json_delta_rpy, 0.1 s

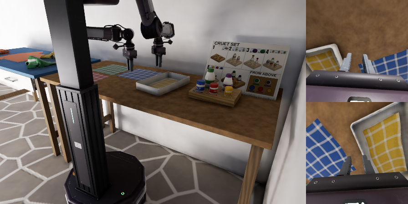R 458 -157 909, 0 0 -100, -56 -83 0, 30. L 288 -41 907, 0 0 -100, 56 83 0, 30. Base. Camera -751 -739 1232, 81 42 -41, 46 -89 -1

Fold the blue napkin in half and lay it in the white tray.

{"base": {"forward": 5.7, "left": 20.4, "turn_left": -1.4}}
